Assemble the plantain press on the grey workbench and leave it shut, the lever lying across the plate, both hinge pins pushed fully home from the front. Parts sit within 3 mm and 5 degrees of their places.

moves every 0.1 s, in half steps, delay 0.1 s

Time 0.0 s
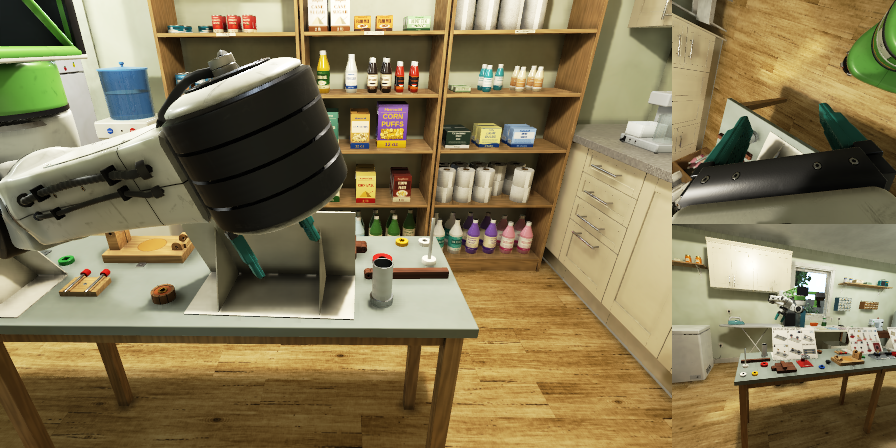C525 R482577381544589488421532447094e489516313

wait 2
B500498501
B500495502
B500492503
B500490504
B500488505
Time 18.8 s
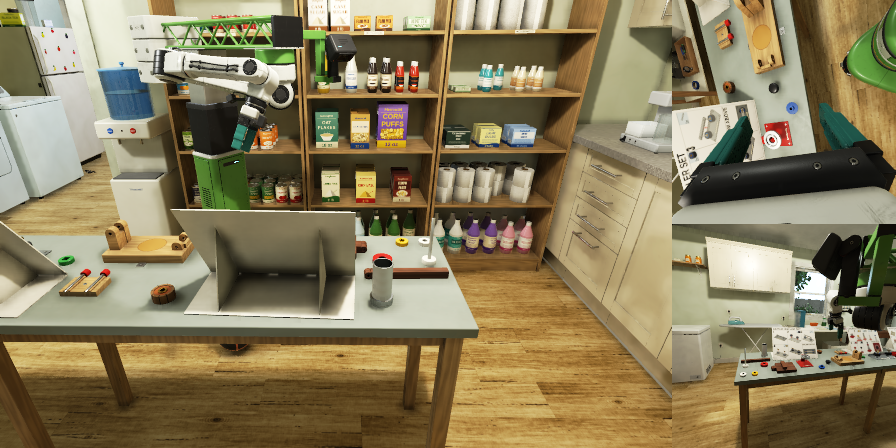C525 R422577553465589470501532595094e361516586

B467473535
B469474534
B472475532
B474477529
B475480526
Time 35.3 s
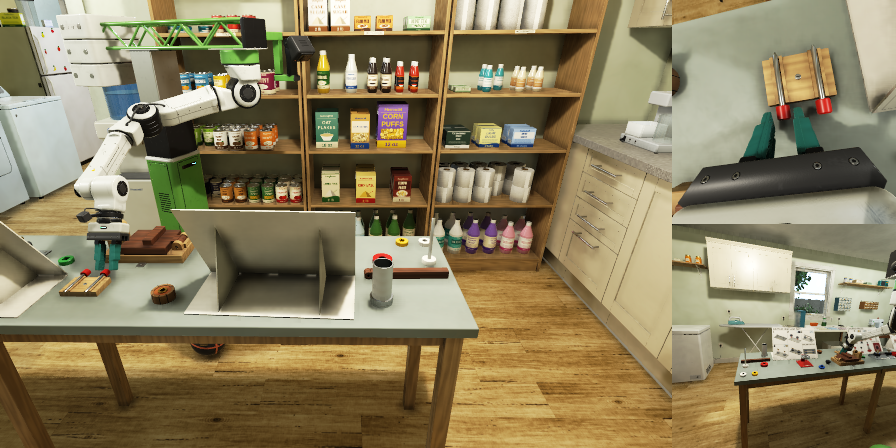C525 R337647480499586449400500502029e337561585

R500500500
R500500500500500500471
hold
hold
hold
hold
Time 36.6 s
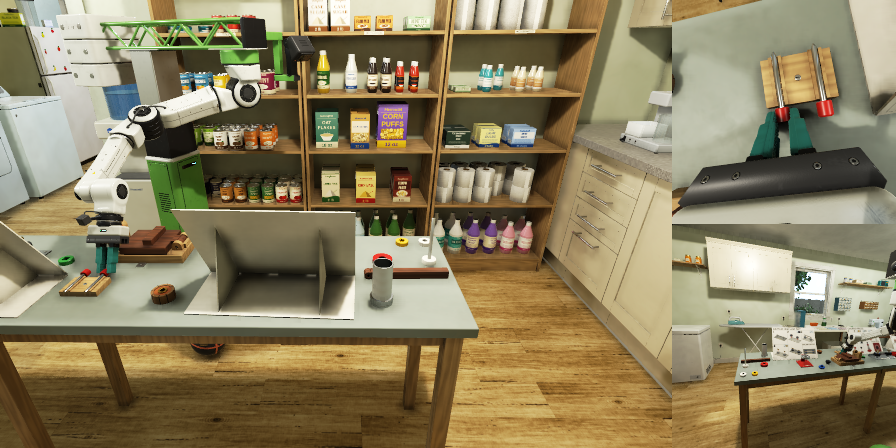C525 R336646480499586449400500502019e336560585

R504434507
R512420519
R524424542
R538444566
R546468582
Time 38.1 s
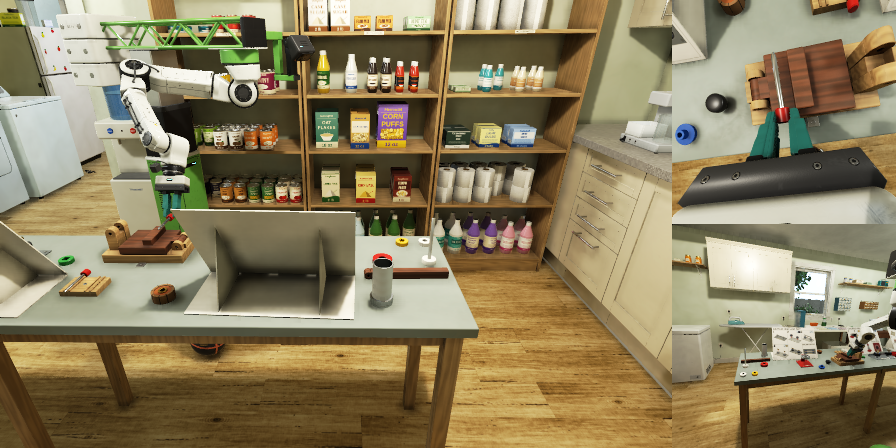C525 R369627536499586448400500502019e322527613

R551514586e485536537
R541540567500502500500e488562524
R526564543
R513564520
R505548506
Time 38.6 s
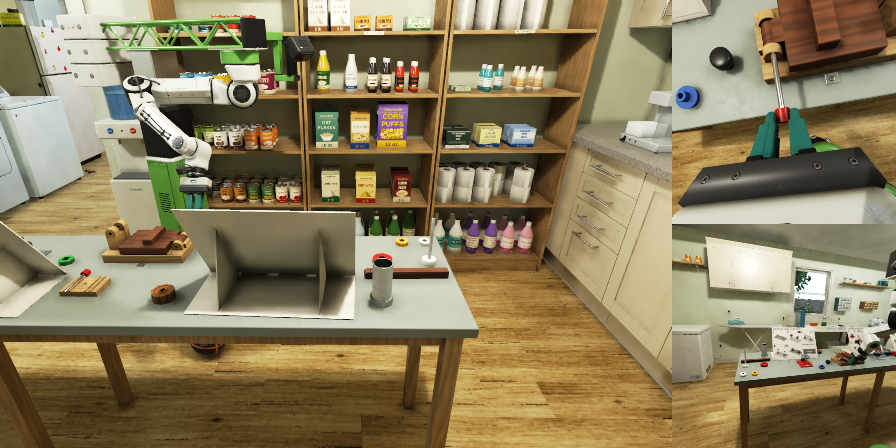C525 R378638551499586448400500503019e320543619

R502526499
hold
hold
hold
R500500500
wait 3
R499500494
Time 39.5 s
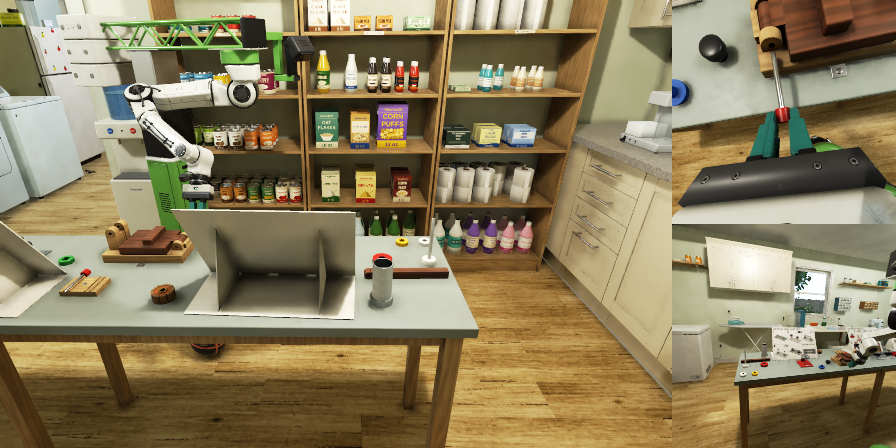C525 R378642551499586448400500503019e320546619

R500500487
R500500478
R500498473
R501498466
R501498462e510490463
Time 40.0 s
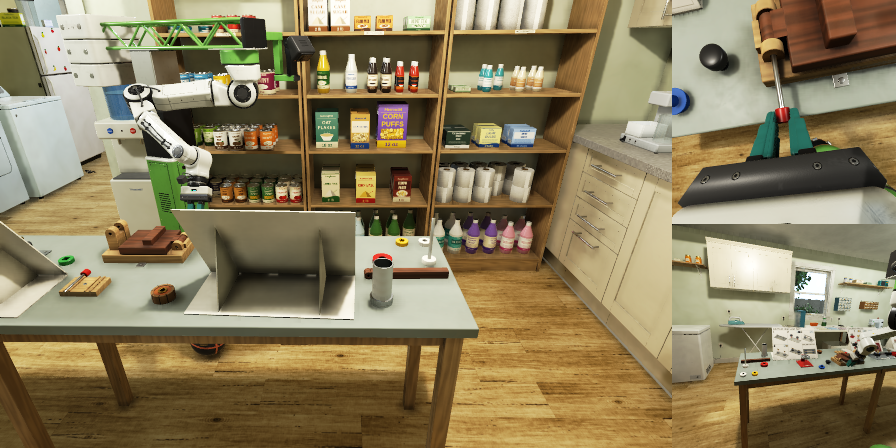C525 R378642545499586449400500503019e321546614

R499500458e510490463
R499500458
R499500458
R500498460
R500498464
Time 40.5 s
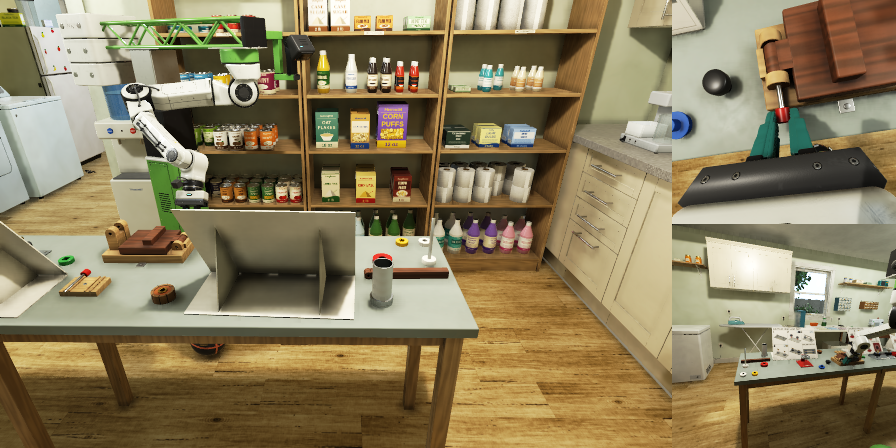C525 R378642534499586449400500503019e324545606

R500498469
R500498473
R499500480
R499500489
hold
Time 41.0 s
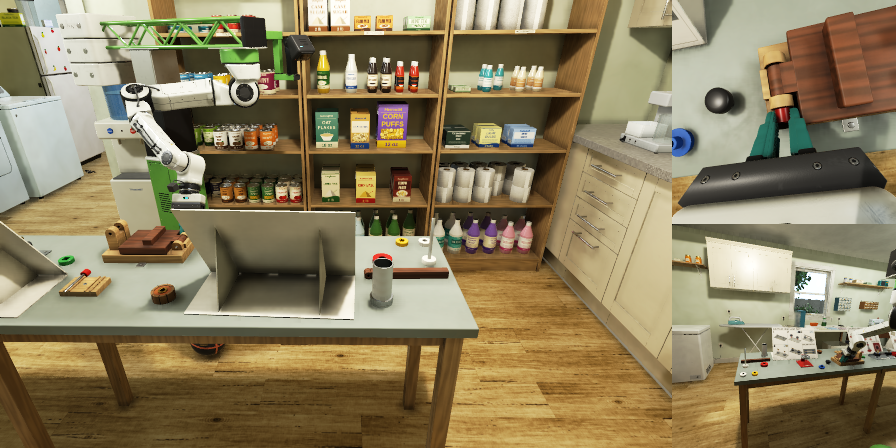C525 R378642529499586449400500503019e325544601

hold
R500500500500500500500
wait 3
R500500500500500500510
R500500500500500500505
hold
hold
R499494503
R498480510
R499460516
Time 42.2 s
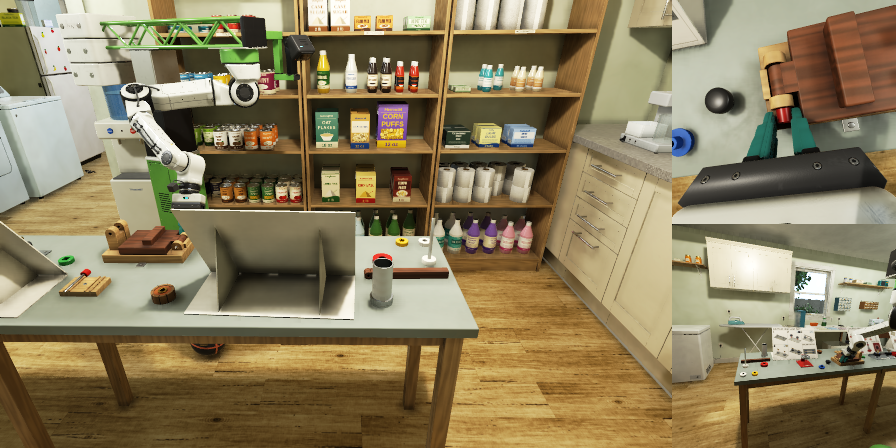C525 R378641529499586449400500503024e325543602

R500436522
R501418524e493428526
R500412522e498420526
R502420517e501424524
R502438513e505440518
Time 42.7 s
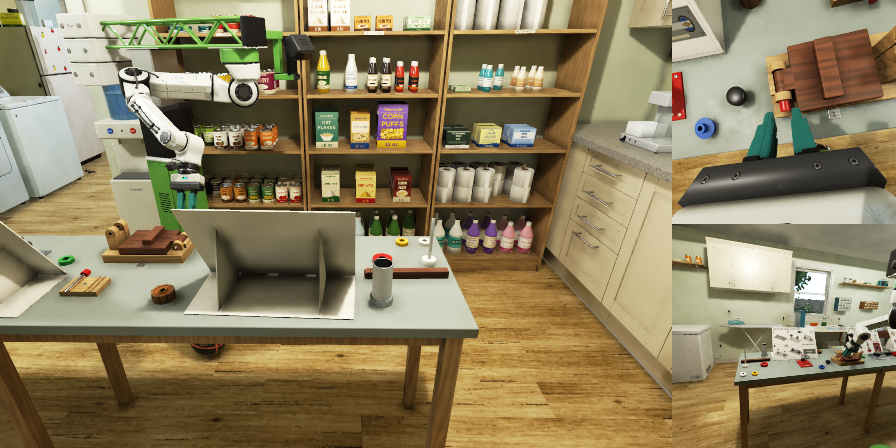C525 R378622535498586449400500503024e324526609

R502458508
R499480503
hold
R500500500
hold
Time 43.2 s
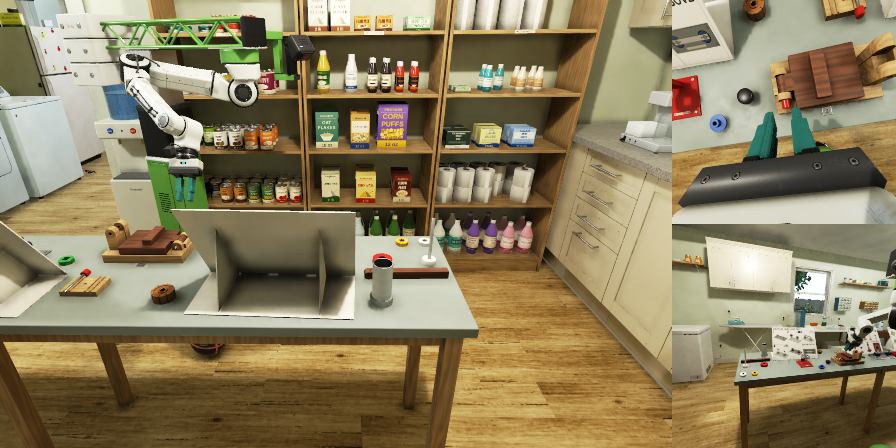C525 R378615536499586449400500503024e324520610

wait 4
R500500500
B503501499
B508503498
B512506497
B515507496
B520508495
B524510494
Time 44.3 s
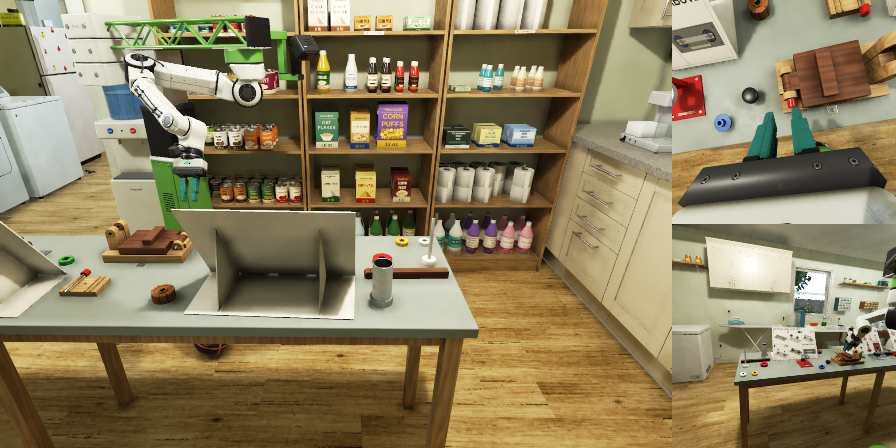C525 R383615536498586449400500504024e332521611

B528513492
B531514491
B535515491
B538516490
B541517489
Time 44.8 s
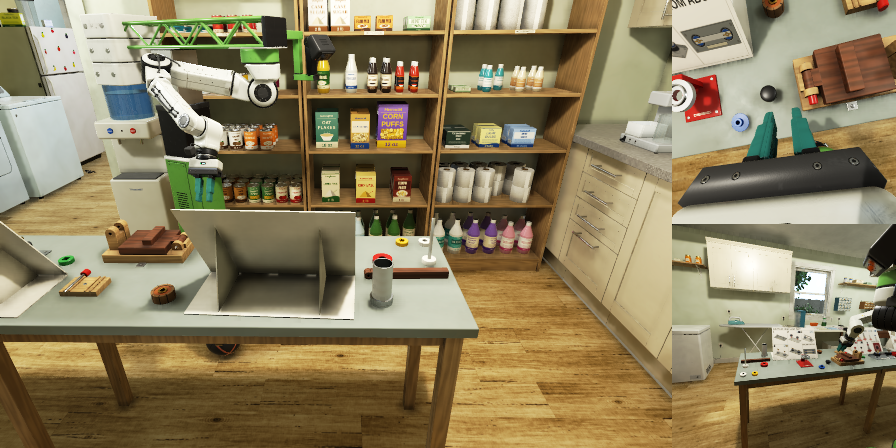C525 R397615534497586449400500507024e349520611

B543519489
B545520488
B547520488
B548520487
B549521487
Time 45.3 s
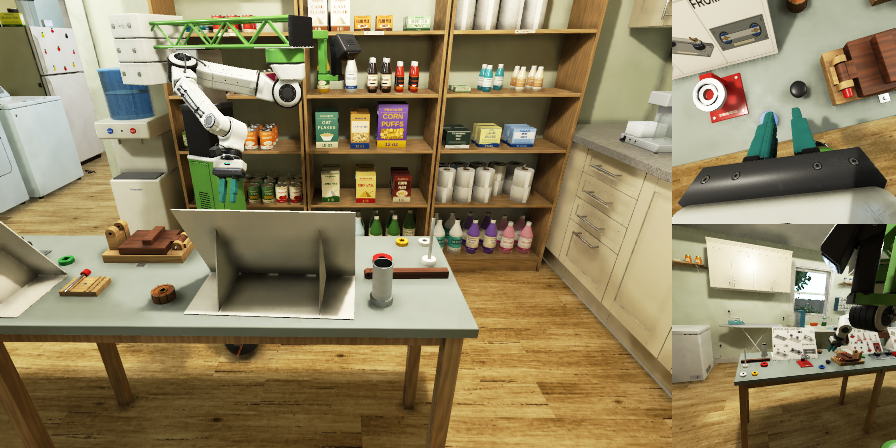C525 R418615532494586449401500511024e373520611

B550522487
B551522487
B550521487
B549521487
B549521487
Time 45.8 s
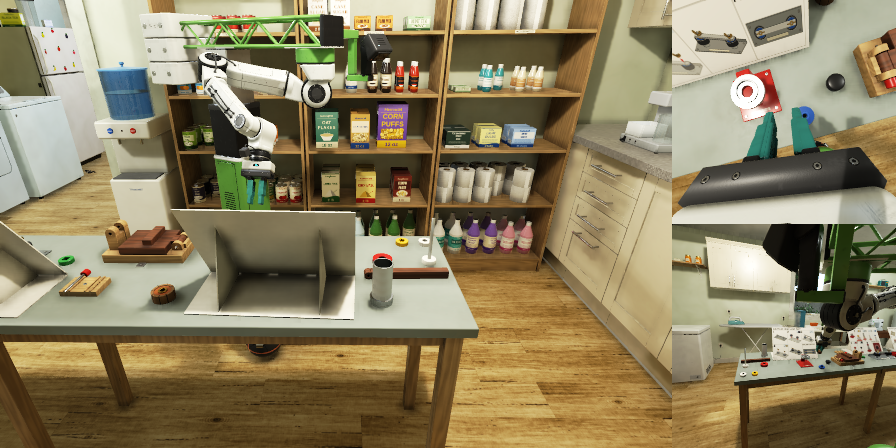C525 R441615528492586450401500516024e400520609

B548520487
B546520488
B543519489
B541518489
B538516489
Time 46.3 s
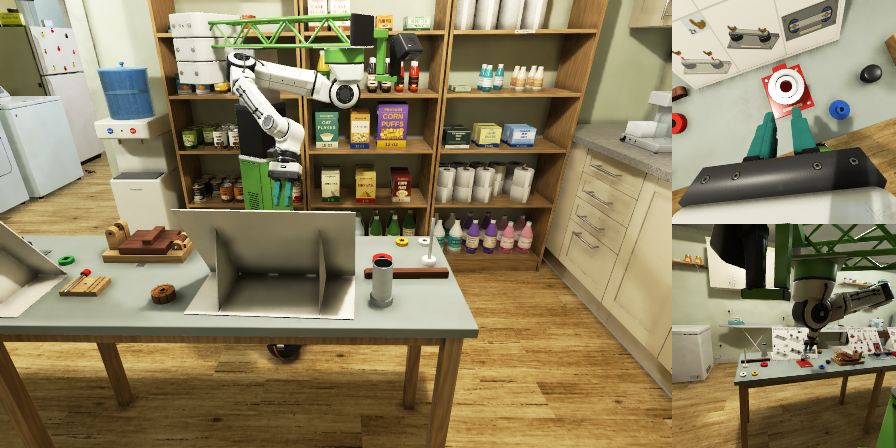C525 R461615524489586450402500521024e424520606

B535515491
B532514492
B529512492
B525511493
B521509495
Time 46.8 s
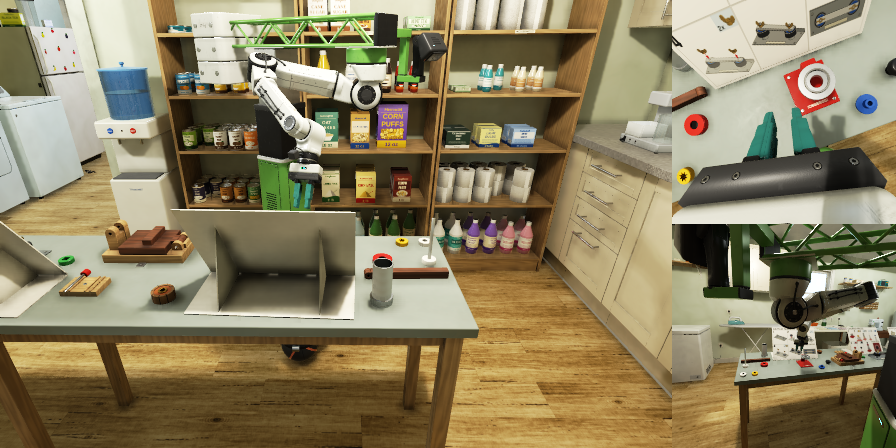C525 R476615519488586451403500524024e441520604

B516507496
B512505497
B508504498
hold
hold
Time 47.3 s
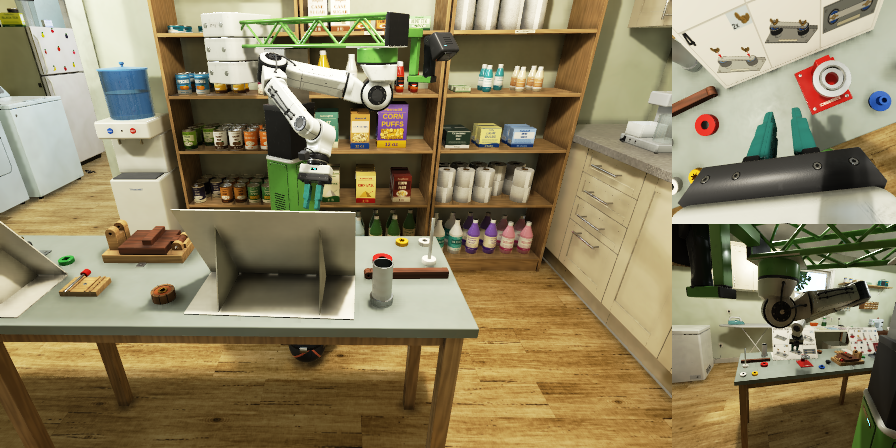C525 R482615518487586451403500525024e446521603

hold
hold
hold
R505500493500506500520
R513500482501514497500
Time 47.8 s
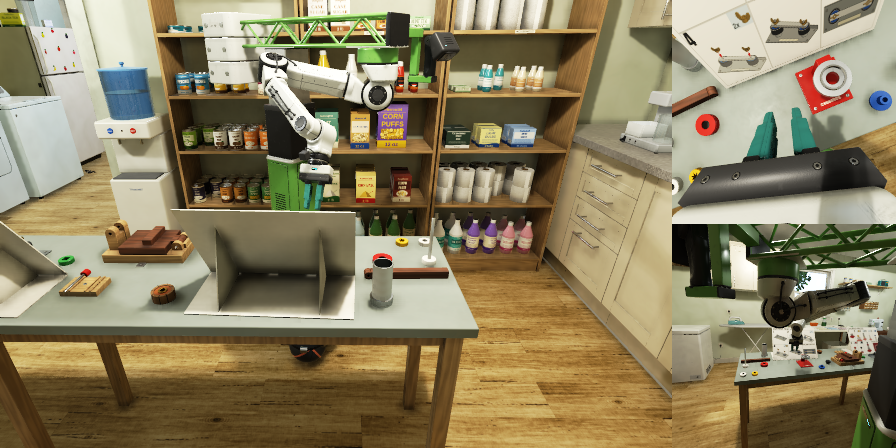C525 R482615518487586451403500526024e446521602

R521500471503524496500
R527500464503530496500
R532500457503534496500
R536500457504536495500
R539500458504536495500
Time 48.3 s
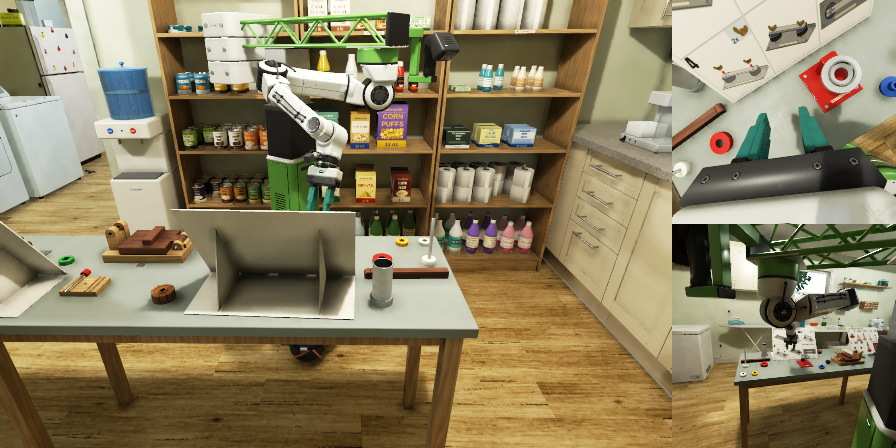C525 R488615509478588457413502549044e448529584

R542500459503536496500
R546500459503536496500
R549500459504536495500
R554502461504538495500
R559500461503538496500
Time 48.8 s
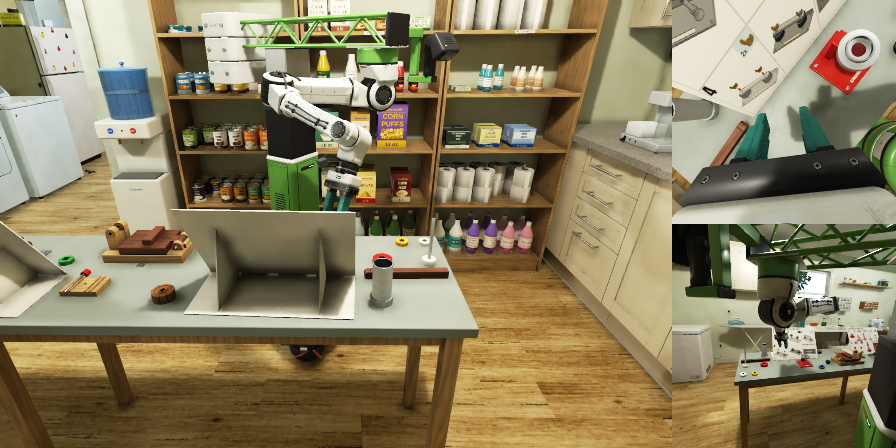C525 R500615498470590469434503575044e457535561

R564500463503536496500
R567500464503536496500
R577500465504536495500
R585500468504536495500
R593500471503536496500
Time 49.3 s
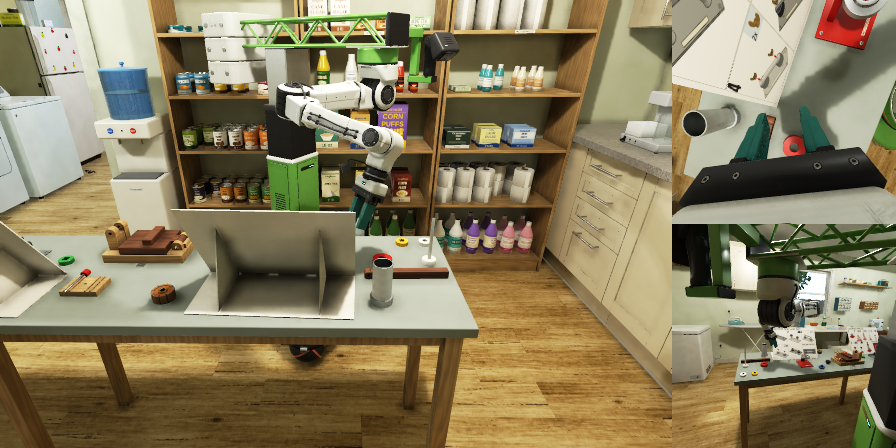C525 R518615488465592484463502593044e474541540

R595500472503536496500
R595508472503536496500
R591520472503534496500
R570548478503526496500
R543572487501516497500
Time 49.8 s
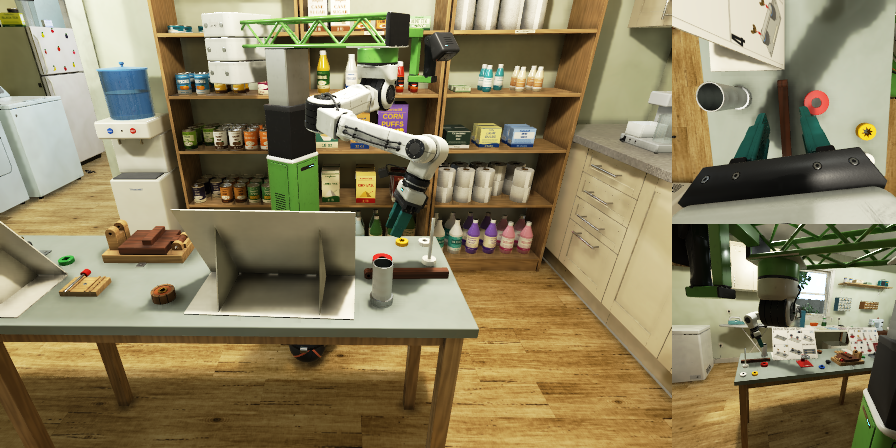C525 R543618480465594498494500600044e497549526

R517570494499508498500
R505552497
R497526499
R498510501
hold
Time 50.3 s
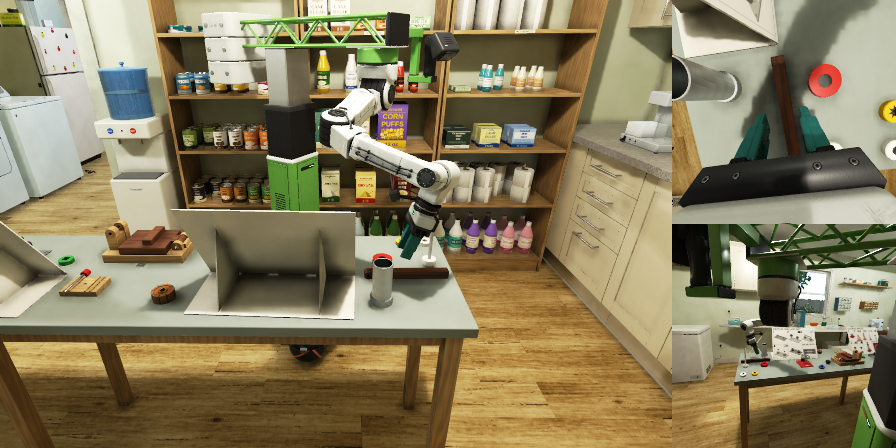C525 R546632479465594500500500600044e501556525

hold
R500498500
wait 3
R494518501
R485538501
R477560503
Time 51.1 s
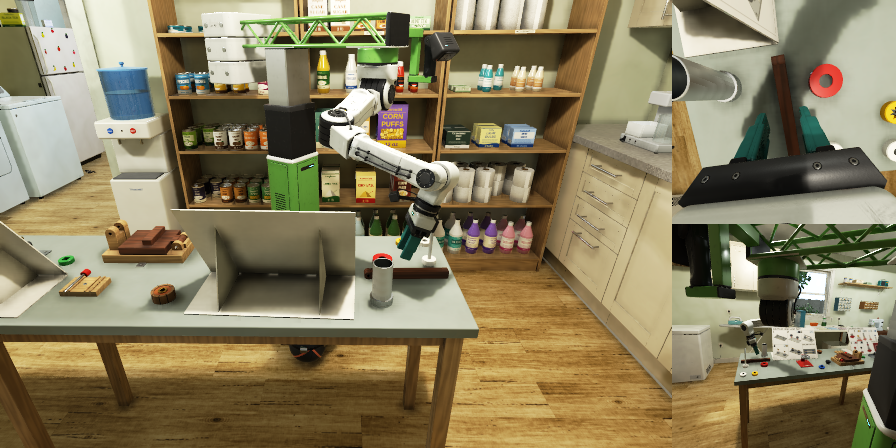C525 R545634479466594500500500600044e500558525

R473570505
R477562503
R483544502
R491524500
hold
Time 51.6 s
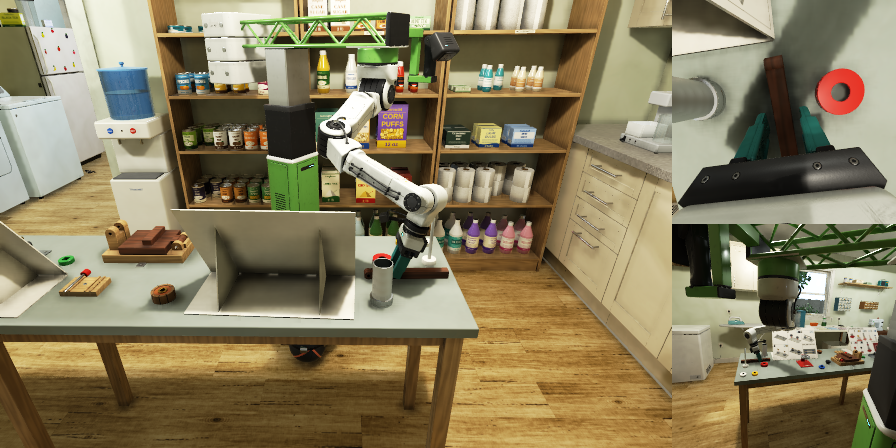C525 R540649480466594500500500600044e499565528

hold
R500498500500500500460
R500498500500500500460
R500498500500500500460
hold
R500500500500500500460
R500500500500500500467
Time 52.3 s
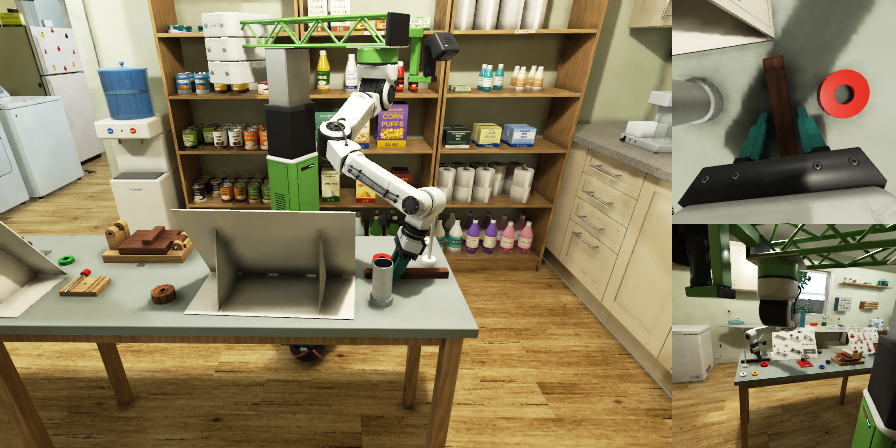C525 R540649480466594500500500600029e499565528

hold
hold
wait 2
R500480500
R500456500
R500426500
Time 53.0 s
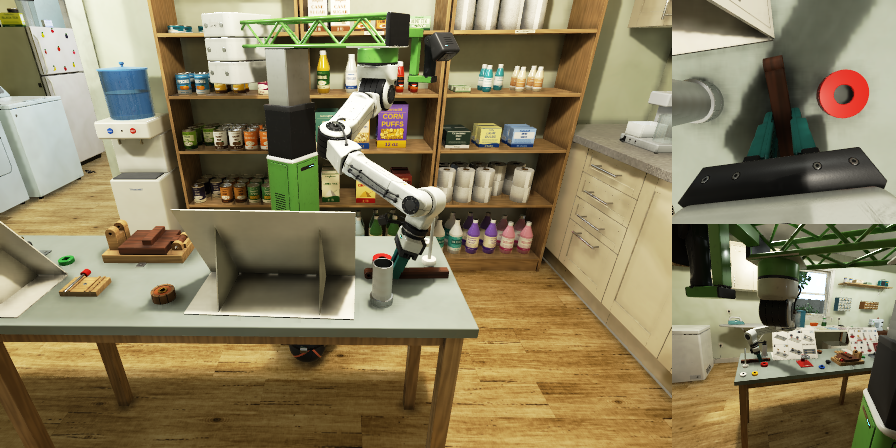C525 R540647480465594500500500600023e498562527

R500408500
R498394501
R500390500
R501390502
R500392509
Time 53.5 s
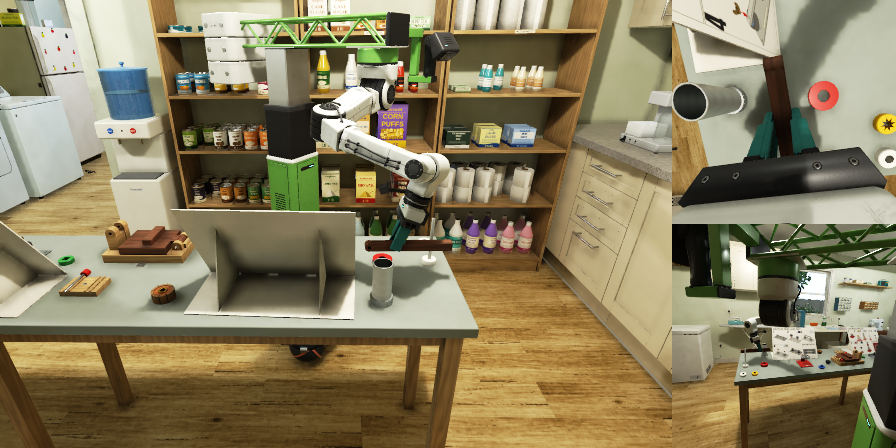C525 R540621480466594499499500600023e494547527

R499406530
R499426552e474438515
R500456558e480452513
R500480549e483476511
R501496529e488492508
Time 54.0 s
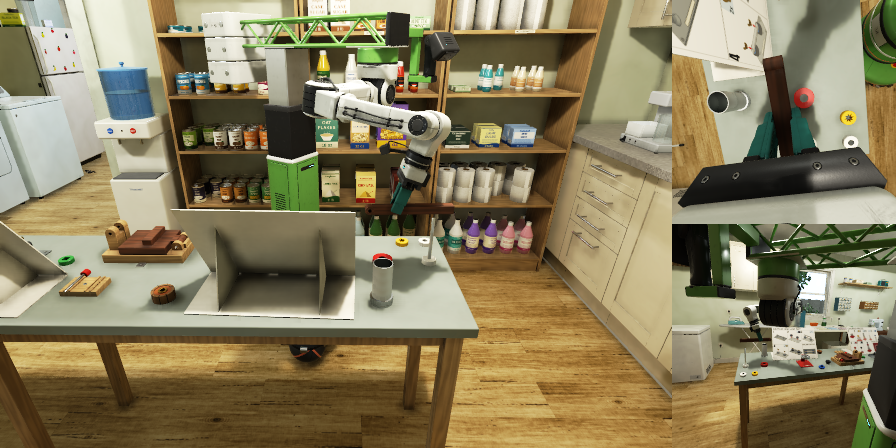C525 R540602490465594499499501600023e488535530

hold
hold
hold
hold
hold
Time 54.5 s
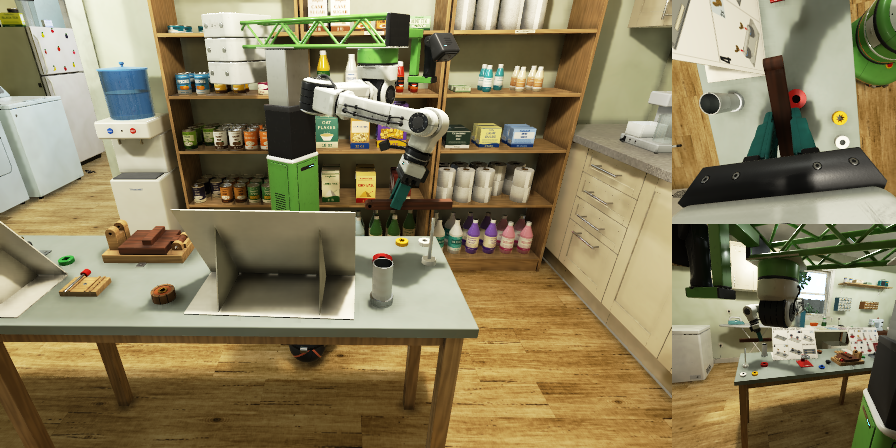C525 R540602492466594500500500600023e488534531

hold
R502500499
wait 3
B499500500
B496498498
B490495496
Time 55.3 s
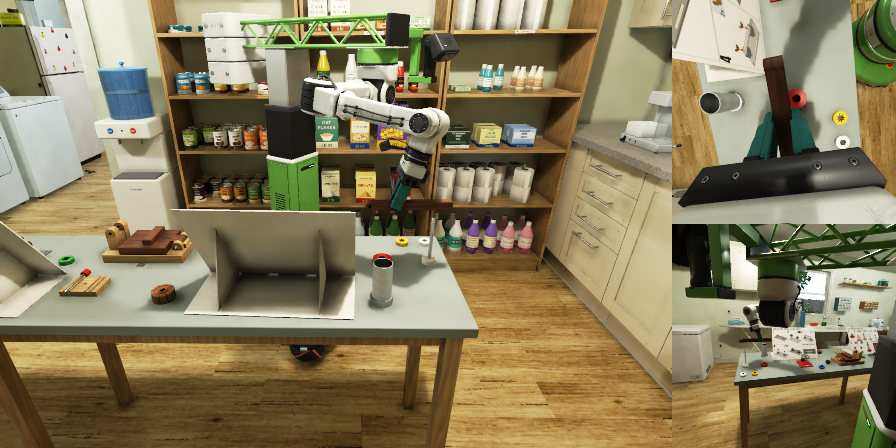C525 R540602492465594500500500600023e487534530

B485492495
B480489493
B475487491
B470484490
B465482489
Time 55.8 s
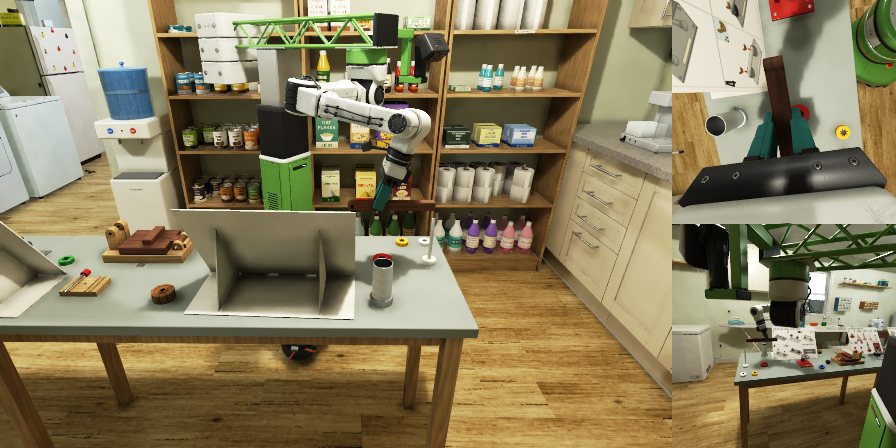C525 R523602492465594501502500600023e470534532

B461480487
B458479485
B455477484
B452476484
B450475483
